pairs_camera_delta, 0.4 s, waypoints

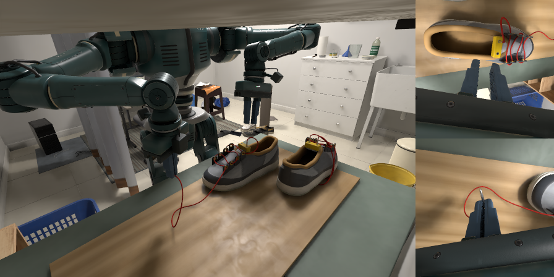R -90 82 527, 0 84 54, 48 -48 74, 2. L 140 -60 689, -6 98 17, -90 2 -43, 18. Base. Camera 447, -6 -89 -45

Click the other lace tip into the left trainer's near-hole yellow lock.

R: position x=+95 y=-69 z=+67 rotation rx=+2.7 ry=+22.8 rz=+17.7 grip=-2 | L: position x=-63 y=+20 z=-8 rotation rx=-8.8 ry=+1.6 rz=-16.0 grip=+3 | base forward=-1 left=+0 turn_left=+0.0
